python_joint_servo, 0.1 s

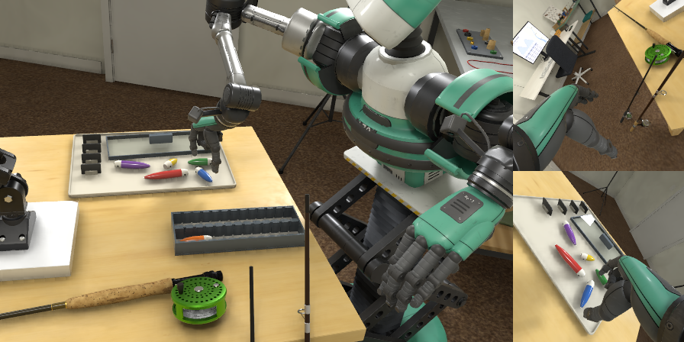R joints 126 54 -122 134 -105 105 -22, 403 -246 799, 0 0 -100, 16 -99 0, 49, tips 15 3 125, 15 91 125, 6 44 74, -10 40 66, -21 39 59. L joints 100 117 -62 134 96 -70 20, 387 400 968, 0 1 -100, -100 0 0, 96, tips 15 12 123, 21 -106 124, 4 -106 125, -13 -107 122, -28 -104 102. Torso joints 142. Base. Camera 867 733 1428, -45 -73 -52, -87 48 9
right.servo_j([2.206, 0.934, -2.126, 2.332, -1.827, 1.835, -0.379])
right.gripper.move(0.049)
right.move_thumb(0.015, 0.003, 0.125)
right.move_index(0.015, 0.091, 0.125)
right.move_middle(0.006, 0.044, 0.074)
right.move_ring(-0.010, 0.040, 0.066)
right.move_little(-0.021, 0.039, 0.059)
left.servo_j([1.744, 2.045, -1.083, 2.336, 1.667, -1.221, 0.348])
left.gripper.move(0.096)
left.move_thumb(0.015, 0.012, 0.123)
left.move_index(0.021, -0.106, 0.124)
left.move_middle(0.004, -0.106, 0.125)
left.move_ring(-0.013, -0.107, 0.122)
left.move_little(-0.028, -0.104, 0.102)
torso.move(0.142)
base.move(0.000, 0.000, 0.000)

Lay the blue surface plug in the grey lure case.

right.servo_j([2.197, 0.934, -2.133, 2.334, -1.839, 1.830, -0.374])
right.move_middle(0.006, 0.044, 0.073)
right.move_ring(-0.010, 0.040, 0.065)
